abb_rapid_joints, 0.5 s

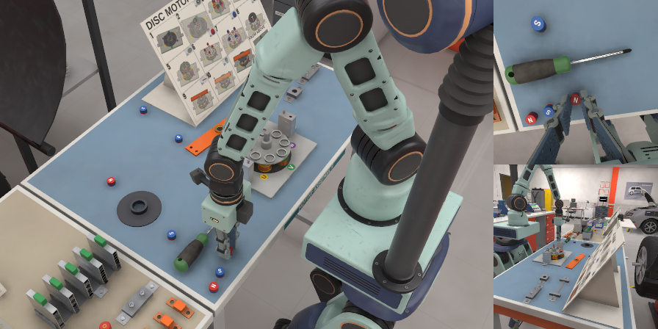R joints -59 21 -19 141 19 20 17, 256 198 29, 0 0 -100, 11 -99 0, 18. Torso joints 389. Base. Camera -149 731 1039, 37 -55 -75, -82 -57 1
MoveAbsJ [-58.8,21.0,-18.7,141.3,19.2,19.7,16.7], vmax, fine, tool0;
g_MoveTo 18.3;
Set_torso [388.6];
Set_base [0.0,0.0,0.0];

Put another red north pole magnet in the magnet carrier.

MoveAbsJ [-63.1,9.8,-27.0,140.0,8.1,31.4,23.1], vmax, fine, tool0;
g_MoveTo 10.6;
Set_base [-0.1,-0.2,0.0];
